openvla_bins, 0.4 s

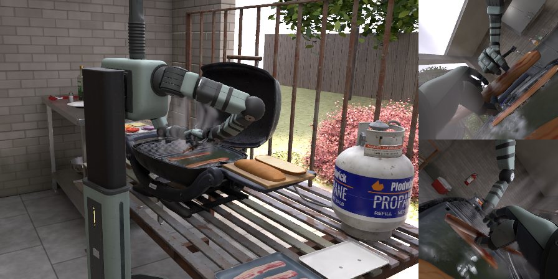R -85 26 1853, -40 68 61, -52 -72 46, 33, tips 13 16 104, 20 62 105, 5 62 105, -8 33 55. L -50 23 1888, 53 72 -46, -39 68 62, 19, tips 14 -17 91, 14 -60 92, 6 -37 54, -9 -36 48. Base. Camera 772, 2 -97 -24

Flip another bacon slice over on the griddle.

128 127 129 128 128 128 66 128 132 128 128 123 128 128 123 128 128 128 128 128 128 128 128 128 128 13 128 128 128 128 128 128 128 128 128 128 128 128 128 128 128
